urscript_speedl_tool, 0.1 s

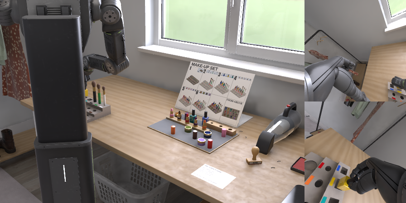R -411 620 1862, 0 100 -1, -54 1 84, 8, tips 13 27 104, 20 48 105, 5 48 105, -9 36 47, -18 35 43. L -490 160 1831, 0 100 0, 13 0 -99, 81, tips 13 10 103, 18 -89 104, 3 -90 105, -11 -90 102, -24 -88 86. Base. Camera 1511, 0 36 93, 100 0 0

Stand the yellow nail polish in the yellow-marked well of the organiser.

speedl(in_tool([0.000, 0.000, 0.000, 0.00, 0.00, 0.00]), a=5) # right
rq_move(255) # right
set_thumb([0.000, 0.000, 0.000]) # right
set_index([0.000, 0.000, 0.000]) # right
set_middle([0.000, 0.000, 0.000]) # right
set_ring([0.000, 0.000, 0.000]) # right
set_little([0.000, 0.000, 0.000]) # right
speedl(in_tool([0.000, 0.000, 0.000, 0.00, 0.00, 0.00]), a=5) # left
rq_move(0) # left
set_thumb([0.000, 0.000, 0.000]) # left
set_index([0.000, 0.000, 0.000]) # left
set_middle([0.000, 0.000, 0.000]) # left
set_ring([0.000, 0.000, 0.000]) # left
set_little([0.000, 0.000, 0.000]) # left
set_base([0.000, 0.000, 0.00])
